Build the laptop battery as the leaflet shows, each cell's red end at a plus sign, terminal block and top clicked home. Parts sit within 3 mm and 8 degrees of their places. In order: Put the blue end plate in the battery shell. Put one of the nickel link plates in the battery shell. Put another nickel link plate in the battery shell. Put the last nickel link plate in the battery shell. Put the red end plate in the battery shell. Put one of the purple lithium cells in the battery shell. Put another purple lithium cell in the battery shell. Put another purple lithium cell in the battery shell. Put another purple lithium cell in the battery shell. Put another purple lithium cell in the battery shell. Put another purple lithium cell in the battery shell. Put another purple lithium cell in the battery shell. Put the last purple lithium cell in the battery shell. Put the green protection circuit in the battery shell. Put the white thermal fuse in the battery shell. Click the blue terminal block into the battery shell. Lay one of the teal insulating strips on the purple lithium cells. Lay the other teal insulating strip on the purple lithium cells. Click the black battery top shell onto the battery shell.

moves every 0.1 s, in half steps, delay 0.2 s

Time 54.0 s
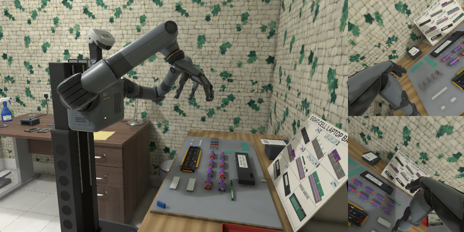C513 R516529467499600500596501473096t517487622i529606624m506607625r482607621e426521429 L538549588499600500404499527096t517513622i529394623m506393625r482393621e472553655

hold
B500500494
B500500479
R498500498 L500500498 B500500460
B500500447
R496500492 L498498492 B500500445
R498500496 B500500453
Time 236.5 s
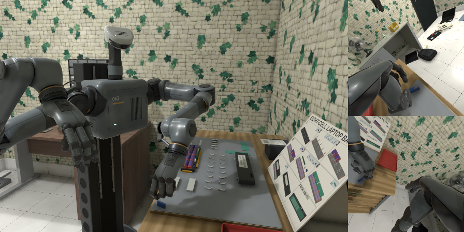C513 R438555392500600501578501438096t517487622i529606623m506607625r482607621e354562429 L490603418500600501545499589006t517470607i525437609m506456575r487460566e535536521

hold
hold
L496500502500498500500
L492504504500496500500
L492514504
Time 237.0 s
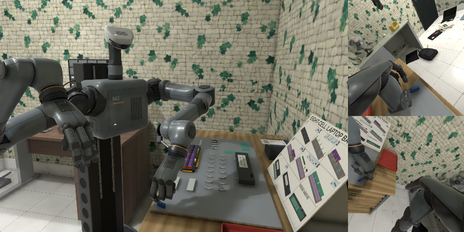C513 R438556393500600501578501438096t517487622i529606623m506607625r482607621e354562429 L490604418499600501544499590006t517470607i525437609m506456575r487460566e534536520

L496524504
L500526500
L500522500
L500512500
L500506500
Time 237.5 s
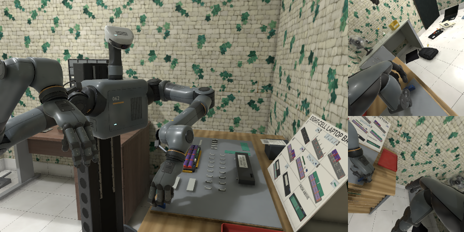C513 R439556393500600501578501438096t517487622i529606623m506607625r482607621e354562429 L489609419499600501543499590006t517470607i525437609m506456575r487460566e534539520

hold
L500500502
Lt500497500i500503500
Lt500494500i499505500
Li499505500
Li499505499
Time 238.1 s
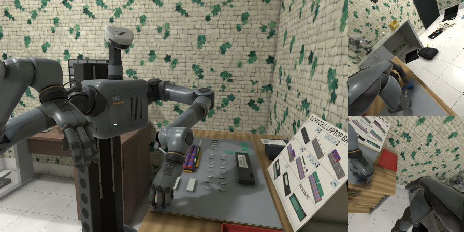C513 R438555393500600501578501438096t517487622i529606623m506607625r482607621e354562429 L489610419500600501543499590004t517469607i525439609m506456575r487460566e534540520

Lt500498500i499505499
Li499505500
Lt500502500i500501500
Lt501498498i500503498m500500499r500500499
Lt502492496i500506495m500500497r500500497
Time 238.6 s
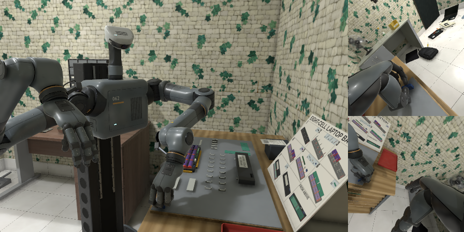C513 R438555393500600501578501438096t517487622i529606623m506607625r482607621e354562429 L489610419500600501543499590000t517464608i525446609m506456575r487460566e534540520

Lt502489494i499509494
Lt502490495m500500497r500500497
Lt501489495i499509495m500500497r500500497
Lm500500497
Lm500500497r500500497
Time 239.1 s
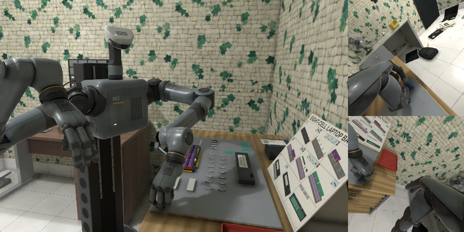C513 R438555393500600501578501438096t517487622i529606623m506607625r482607621e354562429 L489610419500600501543499590000t517464607i525446608m506456571r487460563e534540520

Lt502489495i499510494m500500497r500500497
hold
Li499511494m500500497r500499498
L500498500
L500496500
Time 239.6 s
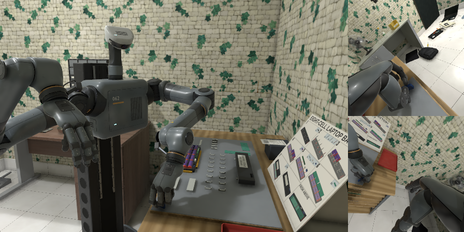C513 R438555393500600501578501438096t517487622i529606623m506607625r482607621e354562429 L489610419500600501543499590000t517463607i525446609m506456567r487460559e534540520

L500492500m500499498r500499498
L500486500
L500478502
L502466504
L505456512498504502500
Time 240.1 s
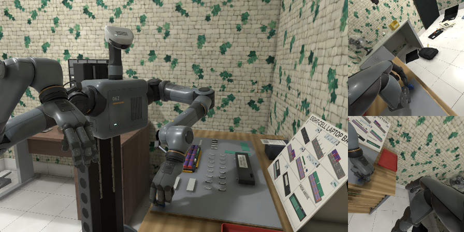C513 R438556393500600501578501438096t517487622i529606623m506607625r482607621e354562429 L489607419500600501543499590000t517464608i525446609m506455564r486458556e534538521

L514460531498514504500e522476531
L523468551496524504500
L530476566496530506500
L534482576497534510500
L536488580497536510500
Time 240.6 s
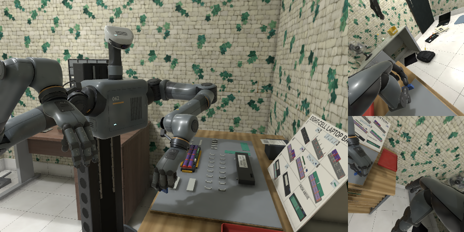C513 R438556393500600501578501438096t517487622i529606623m506607625r482607621e354562429 L492598427497600498554503584000t517464608i525446609m506455564r486458556e541534531

L536492580499536510500
L536496578499536510500
L534496578499538512500e509520554
L534500580501538512500e507512550
L536502580503536510500
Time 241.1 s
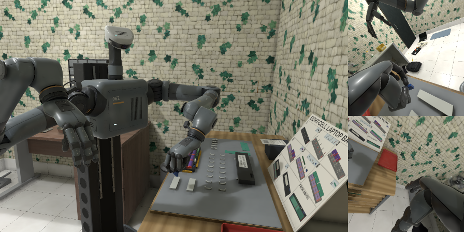C513 R438555393500600501578501438096t517487622i529606623m506607625r482607621e354562429 L502595448487599497578512561000t517464608i525446609m506455564r486458556e546540550

L536504578503536510500
L536504578503538512500
L536508578503538512500
L534512576505536510500
L534514572505534510500e499506518
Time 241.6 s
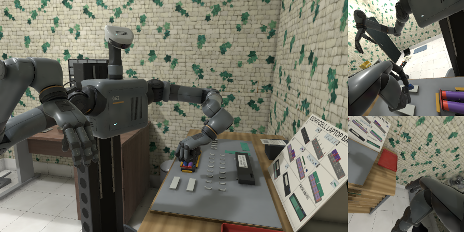C513 R438555393500600501578501438096t517487622i529606623m506607625r482607621e354562429 L511595470477597503593521531000t517464608i525446609m506455564r486458556e546544561

L530518564505530510500e499504514
L525520555504526508500e499506510
L520524543504522506500e500506500
L512526527504514504500e500506498
L507522514e498512500
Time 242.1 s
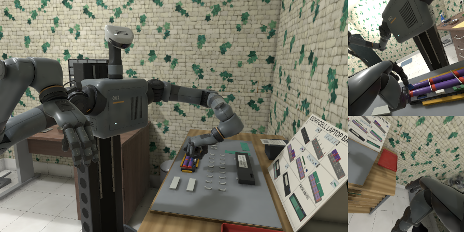C513 R438556393500600501578501438096t517487622i529606623m506607625r482607621e354562429 L519600489471595513596529503000t517464608i525446609m506455564r486458556e546545565

L502514506502502500500e498510500
L500508502e500502498
hold
L500500500
hold
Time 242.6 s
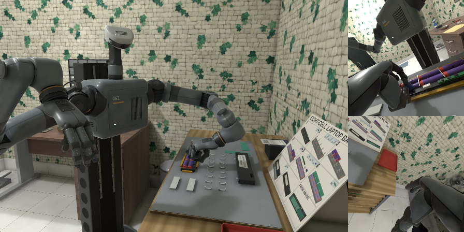C513 R438556393500600501578501438096t517487622i529606623m506607625r482607621e354562429 L520603491471594515596530501000t517464608i525446609m506455564r486458556e546547564

hold
L502504500
L502508500
L502510500
L500508502
L498508502
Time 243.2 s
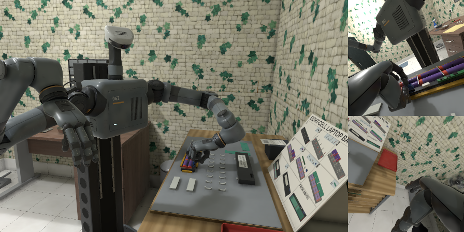C513 R438555393500600501578501438096t517487622i529606623m506607625r482607621e354562429 L521605491471594515596530501000t517464608i525446609m506455564r486458556e546548564

L500508500
hold
L502502498
L504500496
L504500494498500498500
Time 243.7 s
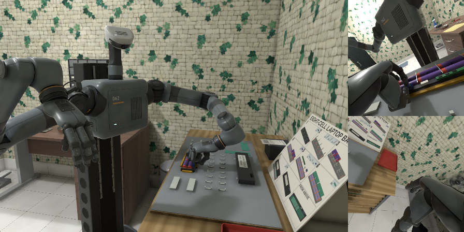C513 R438555393500600501578501438096t517487622i529606623m506607625r482607621e354562429 L521606490471594515596530501000t517464608i525446609m506455564r486458556e546548564

L500502496492502492500
L498502502487502487500
L496502504487500491500
L496502506488500495500
L496502506492500496500
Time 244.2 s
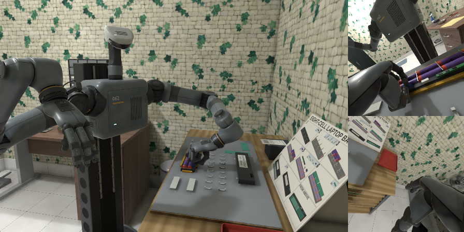C513 R438555393500600501578501438096t517487622i529606623m506607625r482607621e354562429 L520606490477597507597523498000t517463607i525446609m506455564r486458556e546547567

L496502502496500496500
L498500502500500496500
hold
L500500500500500500500
hold
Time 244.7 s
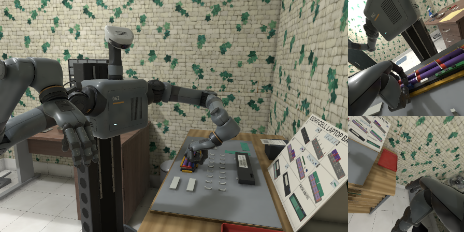C513 R438556393500600501578501438096t517487622i529606623m506607625r482607621e354562429 L520606490480598504598520498000t517463607i525446609m506455564r486458556e546547569

L500502500t503487493i499513491r500499500
L500506500t504482489i499517486
L500510502t504481489i499518486
L500512502t504480489i498519486
L500516502
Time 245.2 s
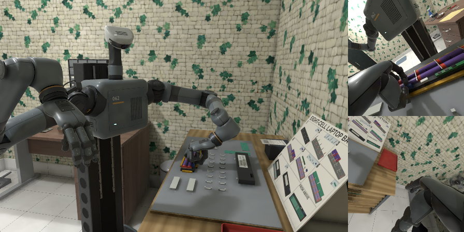C513 R438555393500600501578501438096t517487622i529606623m506607625r482607621e354562429 L520607490480598504598520498000t517463607i525446609m506455564r486457556e546547569

L500518502
L500518502
L500518502
L500520502
hold
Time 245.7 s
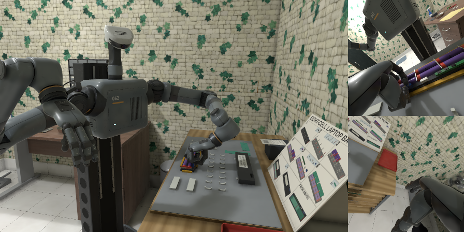C513 R438555393500600500578501438096t517487622i529606623m506607625r482607621e354562429 L520607490481598504598519497000t517463607i525446609m506455564r486457556e546547569

hold
L500512502
L500508502
L500502502
L500498502
L500496502
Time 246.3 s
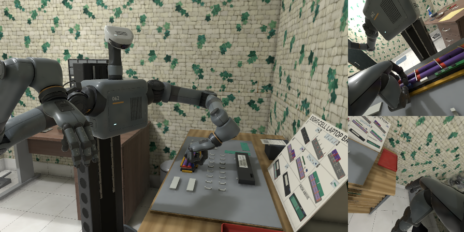C513 R438556393500600501578501438096t517487622i529606623m506607625r482607621e354562429 L520607490481598504598520498000t516463607i525446610m506455564r486457556e546547569

L500492502
hold
L500494500
hold
hold
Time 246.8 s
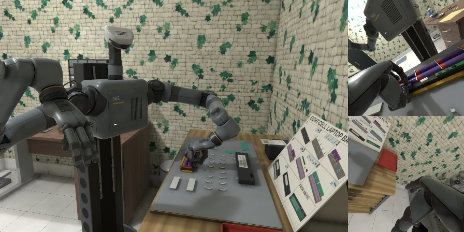C513 R438555393500600501578501438096t517487622i529606623m506607625r482607621e354562429 L520606490480598504598520498000t516463608i525446610m506455564r486457556e546547569

hold
L500500500
L500504500
hold
L500502502t503485491i499515489
Lt501495498i500506497
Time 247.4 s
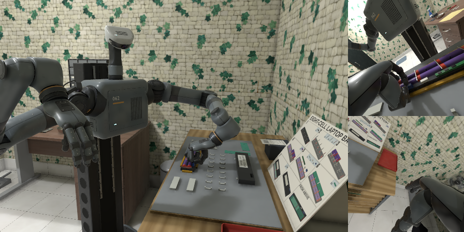C513 R439555393500600501578501438096t517487622i529606623m506607625r482607621e354562429 L520607490480598504598520498000t516463608i525446610m506455564r486457556e546547569

Lt500501500i500499500
Lt500502500
Lt500502500i500497500
L500500500t500503500i500497500
Lt501505500i501493500m500500502r500501502
